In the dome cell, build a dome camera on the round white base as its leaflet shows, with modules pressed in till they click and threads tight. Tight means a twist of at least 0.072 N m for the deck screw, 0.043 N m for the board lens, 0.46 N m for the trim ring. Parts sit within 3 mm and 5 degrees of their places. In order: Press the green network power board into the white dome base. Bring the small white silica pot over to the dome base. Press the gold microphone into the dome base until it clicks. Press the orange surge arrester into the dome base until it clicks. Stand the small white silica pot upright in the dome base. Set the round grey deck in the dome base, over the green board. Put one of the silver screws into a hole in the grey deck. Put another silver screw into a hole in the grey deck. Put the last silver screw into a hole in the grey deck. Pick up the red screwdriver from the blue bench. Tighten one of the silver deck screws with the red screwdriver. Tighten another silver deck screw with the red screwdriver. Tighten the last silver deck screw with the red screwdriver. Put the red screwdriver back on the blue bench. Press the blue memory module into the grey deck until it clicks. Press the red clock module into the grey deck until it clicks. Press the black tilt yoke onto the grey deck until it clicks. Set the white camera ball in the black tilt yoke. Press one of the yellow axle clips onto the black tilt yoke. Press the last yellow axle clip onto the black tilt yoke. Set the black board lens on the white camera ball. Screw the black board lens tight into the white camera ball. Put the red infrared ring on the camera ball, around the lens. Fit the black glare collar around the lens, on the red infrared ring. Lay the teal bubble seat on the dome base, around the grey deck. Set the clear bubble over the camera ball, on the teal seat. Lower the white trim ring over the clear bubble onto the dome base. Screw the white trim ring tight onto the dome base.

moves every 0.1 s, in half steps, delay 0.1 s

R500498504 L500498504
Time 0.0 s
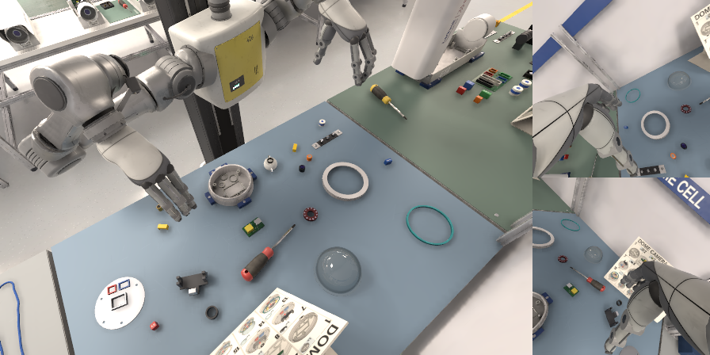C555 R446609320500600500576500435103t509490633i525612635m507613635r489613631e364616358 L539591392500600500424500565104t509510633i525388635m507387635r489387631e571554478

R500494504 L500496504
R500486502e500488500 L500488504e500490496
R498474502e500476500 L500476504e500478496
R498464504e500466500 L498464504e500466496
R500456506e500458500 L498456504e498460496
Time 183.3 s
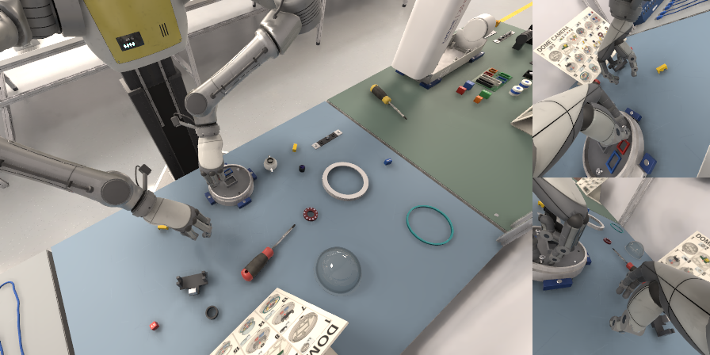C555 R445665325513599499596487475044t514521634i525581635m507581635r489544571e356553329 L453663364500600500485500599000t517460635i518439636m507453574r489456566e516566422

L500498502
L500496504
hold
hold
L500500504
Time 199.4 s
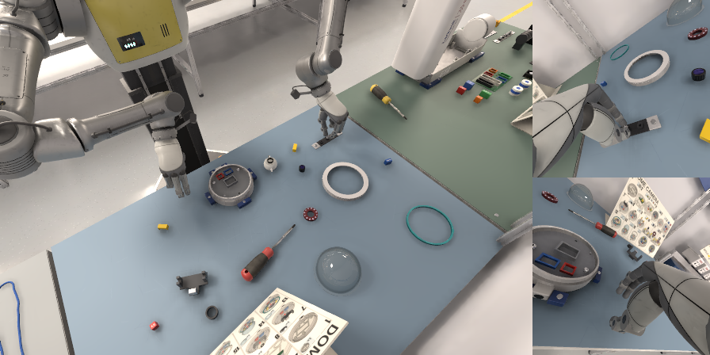C555 R430665363493599488528491404044t514521634i525581635m507581635r489544571e373585333 L548668414500600499424500564000t517461634i518440636m507452574r489455566e544556491

L498480500
L492462496500496500500e496474494
L482446490500492500500e496468492
L460446474502484500500
L440456456502474500500
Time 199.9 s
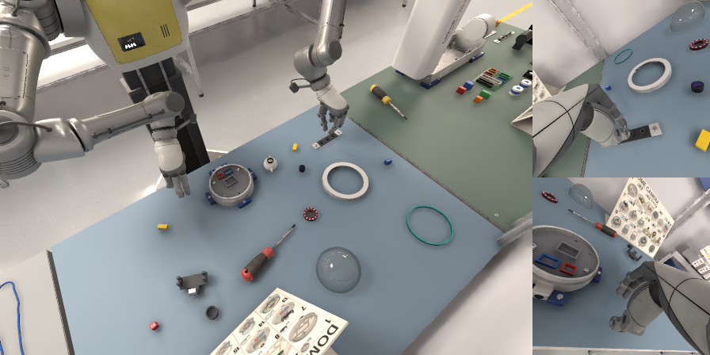C555 R430665363493599488528491404044t514521634i525581635m507581635r489544571e373585333 L546659412500600499421500561000t517461634i518440636m507452574r489455566e544551491

L428474446502468500500
L422484442500466500500
L420492440500466500500
L420496442502466500500e476524384
L420498442502466500500e468526382
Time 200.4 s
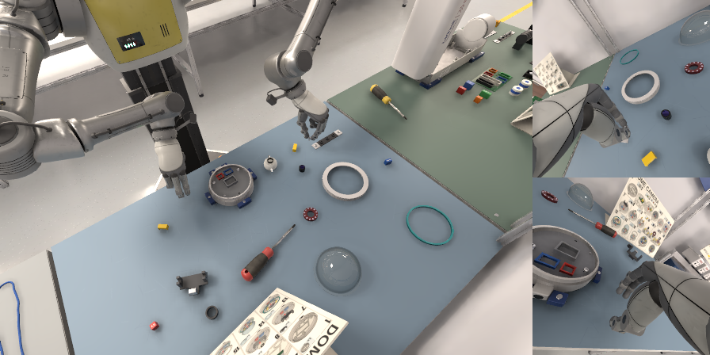C555 R430665363493599489528491404044t514521634i525581635m507581635r489544571e373585333 L527654398499600499407500536000t517461634i518440636m507452574r489455566e542553471

L420498442500466498500e460528384
L422498442500466498500
L422500442502466500500
L422498442502466500500
L422500444500466500500
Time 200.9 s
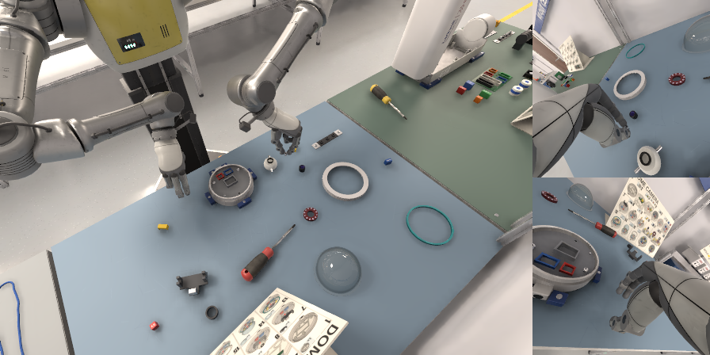C555 R430665363494599488528491404044t514521634i525581635m507581635r489544571e373585333 L507654382500600500400500505000t517461634i518440636m507452574r489455566e532560443

L424498444500466500500
L424500444500466500500
L424500444500466500500
L424502446498468500500e416514424
L430502450498470500500e422508436
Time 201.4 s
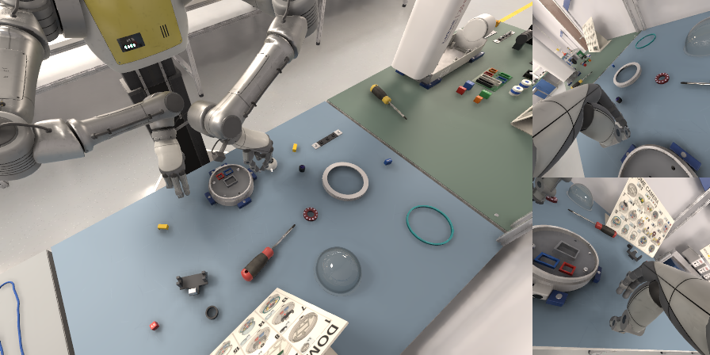C555 R429665363494599489528491404044t514521634i525581635m507581635r489544571e373585333 L487654367500600501404500473000t517461634i518440636m507453574r489455566e514568421

L438502456498474500500e424508444
L452508466500478500500e436508458
L464508472498484500500e448508468
L476510484498490502500e468516482
L488508494500494502500e480512490
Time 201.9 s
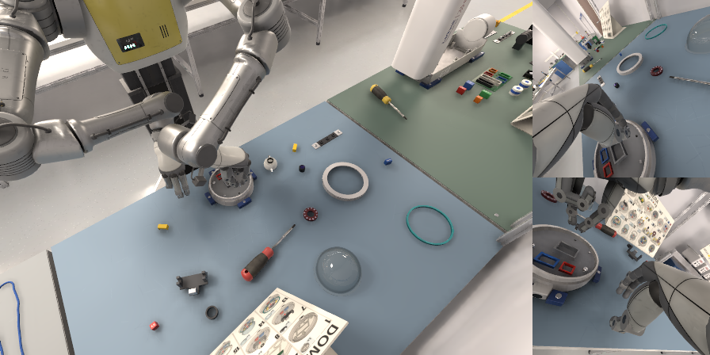C555 R429665363494599489528491404044t514521634i525581635m507581635r489544571e373585333 L473656357500600500411500454000t517461634i518440636m507453574r489455566e496570408

L498504500e492508496
L500502502498500500500
hold
hold
hold
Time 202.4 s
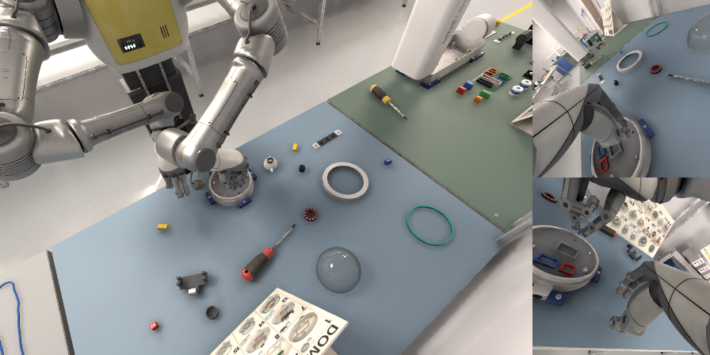C555 R429665363494599489528491404044t514521634i525581635m507581635r489544571e373585333 L473657356500600500412500452000t517461634i518440636m507453574r489455566e494571407

hold
hold
L502500506
L504500506
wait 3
L500508502
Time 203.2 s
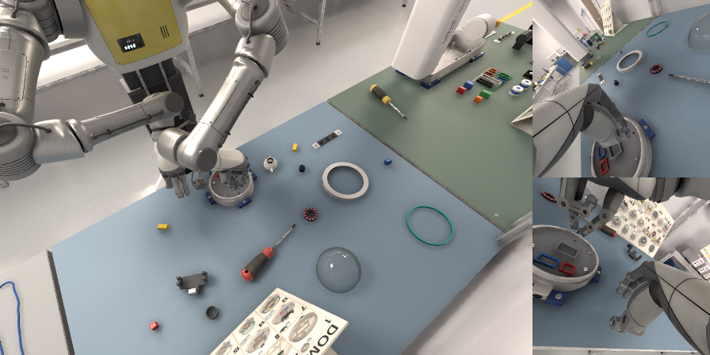C555 R429665363494599489528491404044t514521634i525581635m507581635r489544571e373586333 L473658356500600500412500453000t517461634i518440636m507453574r489455566e495571407

L500518502
L498520502
L498514500
L500508500
L500502502
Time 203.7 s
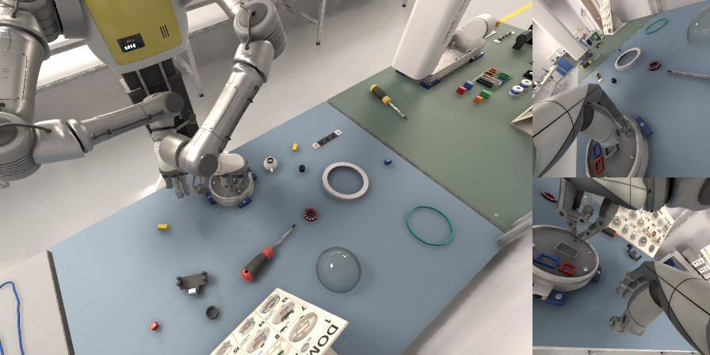C555 R429665363494599489528491404044t514521634i525581635m507581635r489544571e373586333 L473662356500600500412500453000t517461634i518440636m507453574r489455566e493574406

L500498504
hold
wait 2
L498498504
hold
L498500504
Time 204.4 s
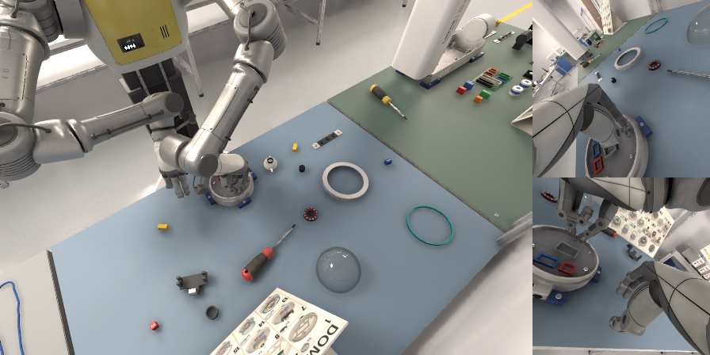C555 R429665363494599489528491404044t514521634i525581635m507581635r489544571e373586333 L473662356500600500412500453000t517461634i518440636m507453574r489455566e493574406

L500500504
L500502504
hold
L500502502
hold
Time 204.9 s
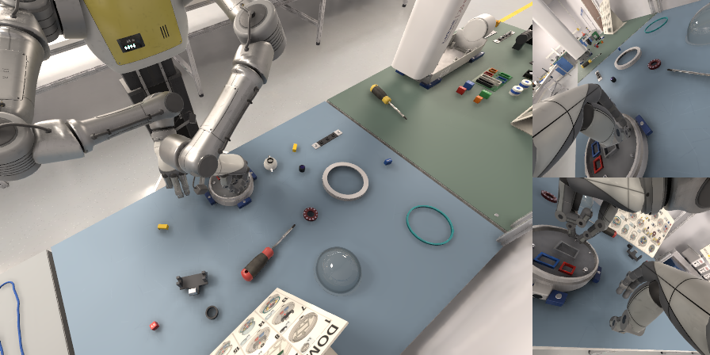C555 R429665363494599489528491404044t514521634i525581635m507581635r489544571e373586333 L473663356500600500412500453000t517461634i518440636m507453574r489455566e493575406

L500502504
hold
hold
Li500502499
hold
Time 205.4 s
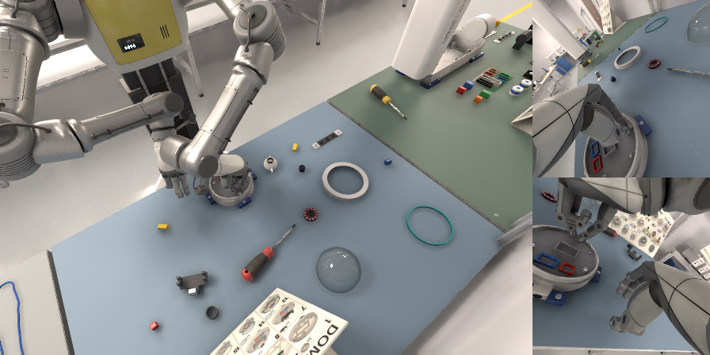C555 R429665363494599489528491404044t514521634i525581635m507581635r489544571e373586333 L473663356500600500412500453000t517458634i518444635m507453574r489455566e493575406

Lt500500501i500500501m500500506r500501506
Lt500498501i500501501
Lt500497501m500500505
Lt500498499
L500494502t501494498i501506498m500500498r500500498
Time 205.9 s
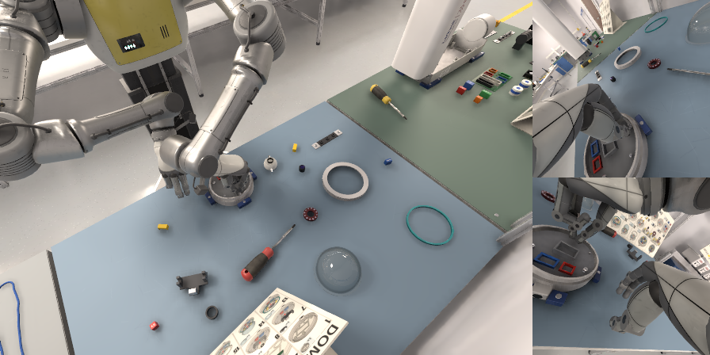C555 R429665363494599489528491404044t514521634i525581635m507581635r489544571e373586333 L473663356500600500412500453000t517457635i518443636m507453580r489456571e493575406

L500492502m500500496r500500497
Lr500500497
Lm500500497r500500497
Lm500500498
L500494502t500498499i500502499m500500499r500500499
L500488502t499505500i499493501m500500503r500500502
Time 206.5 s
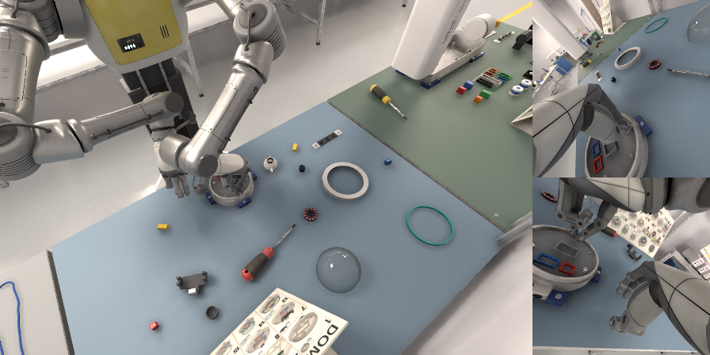C555 R429665363494599489528491404044t514521634i525581635m507581635r489544571e373586333 L473662356500600500412500453000t517457634i518444635m507453575r489456567e493574406

L500480502t498510500i498487500m500500505r500500504
L500474502m500500505r500500504
L502474500m500500502
L502480500m500500501
L500488502t500501500
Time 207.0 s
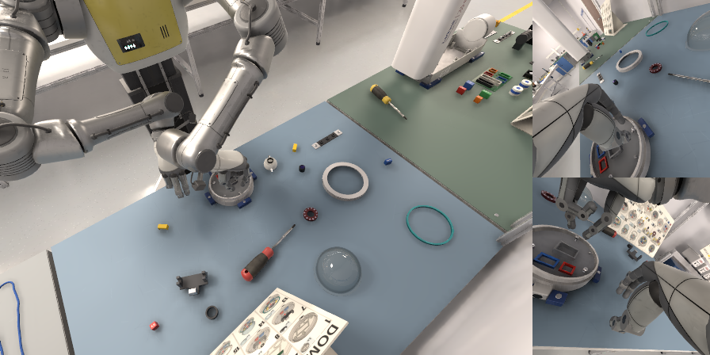C555 R429665363494599489528491404044t514521634i525581635m507581635r489544571e373586333 L473658356500600500412500453008t516466634i516432635m507453580r489456571e494571407

hold
hold
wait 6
Lt500499500i500497500
Lt502486499i499480501m499501511r500501504
Lt507464492i501449495m497480542r499496529
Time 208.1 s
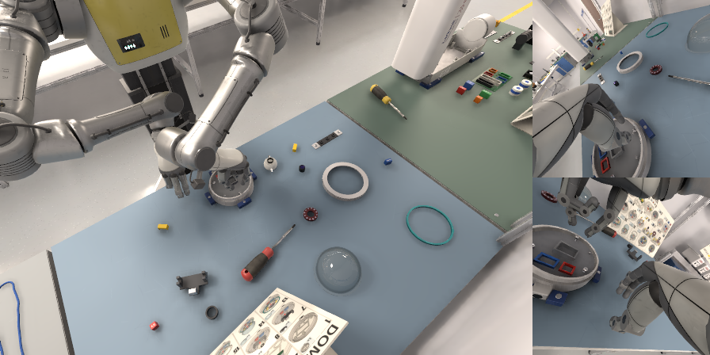C555 R429665363494599489528491404044t514521634i525581635m507581635r489544571e373586333 L473656356500600500412500453009t516467634i516431635m507453581r489456571e494570407

Lt512441475i504431481m495427552r495458557
Lt512444470i512437470m497392523r492400539
Lt509462473i510463475m501402486r493393504
Lt503486489i508484486r497429477
Lt501497497i502498498m502487489
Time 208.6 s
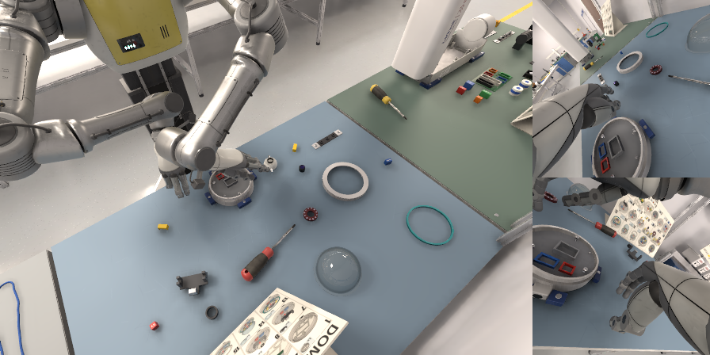C555 R429665363494599489528491404044t514521634i525581635m507581635r489544571e373586333 L473656356500600500412500453035t529402608i526350611m503351625r482368625e494570407

Lt499506503i496519516m500514511r500499499
Lt497519499i490553531m499563524r501540521
Lt495538490i492585526m500603496r505592509
Lt494548482i496579511m502594458r507601470
Li500553498m503553450r507567442
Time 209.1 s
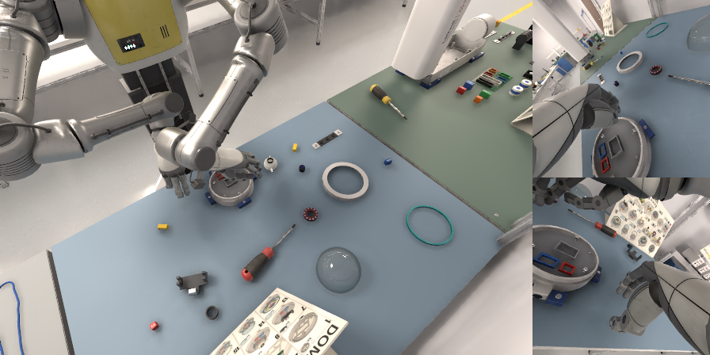C555 R429665363494599489528491404044t514521634i525581635m507581635r489544571e373586333 L473656356500600500412500453002t527415604i518395637m503400635r483390630e494570407

Lt499515489i501524496
Lt499506497m500502493
Li500503499m501500494r500500496
L502502500
L504512490500502498500
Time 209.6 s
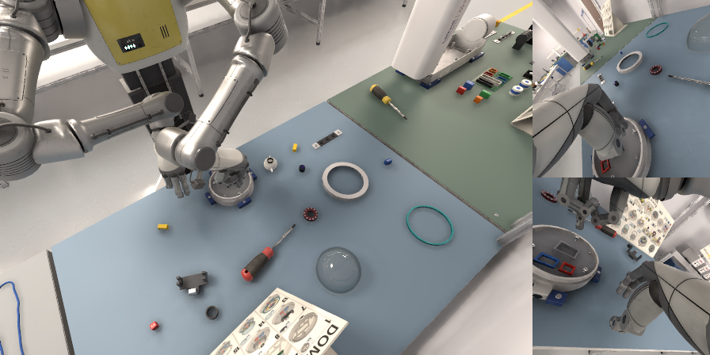C555 R429665363494599489528491404044t514521634i525581635m507581635r489544571e373586333 L473656356500600500412500453000t523451587i518447635m506453584r490457572e494570407

L506518484500504498500m500500499
L502518490
L502514498
L500510504
L500506504
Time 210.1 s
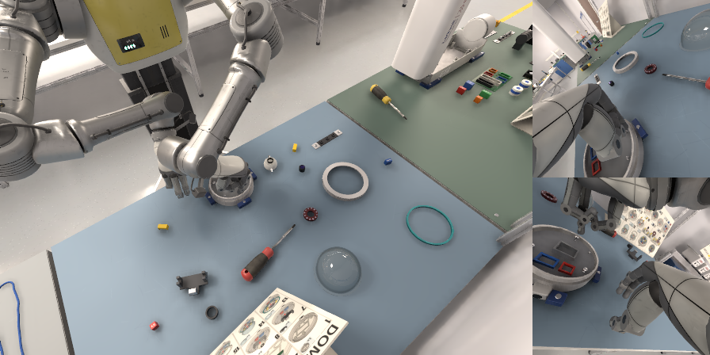C555 R429665362494599489528491404044t514521634i525581635m507581635r489544571e373586333 L474661353501600500411501454000t523452587i519449634m507453580r489457572e492573405

hold
hold
hold
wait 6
L502500504500500502500
L502500506
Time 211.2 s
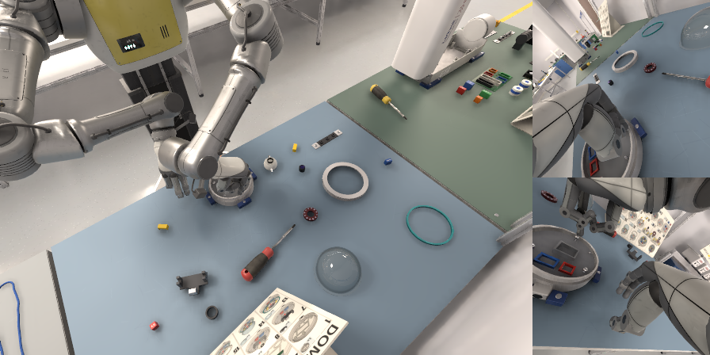C555 R429665363494599489528491404044t514521634i525581635m507581635r489544571e373586333 L474662353500600500411500454000t523452587i519449634m507453580r489457572e491574405

L500500508i500501500
Li500501500
L498500506i500499500
L498500506
L498500506i500498501
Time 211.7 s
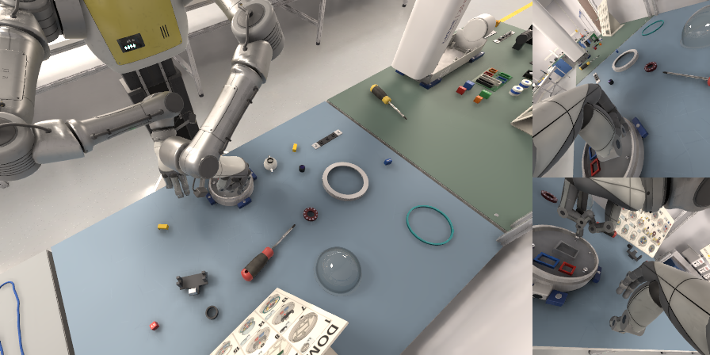C555 R429665363494599489528491404044t514521634i525581635m507581635r489544571e373586333 L473662354500600500411500454000t523452587i519450634m507453580r489457572e492574406

L498500506
L498500508
L498500508
L498498506
L496500506
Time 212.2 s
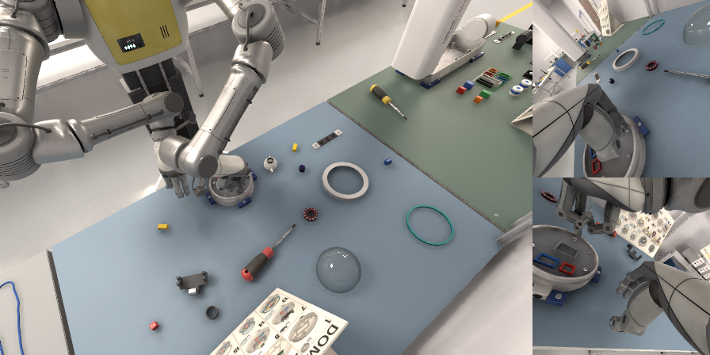C555 R429665363494599489528491404044t514521634i525581635m507581635r489544571e373586333 L473662355500600500411500454000t523452587i519448635m507453580r489457572e493574406

hold
L498500506i499500500
hold
hold
hold
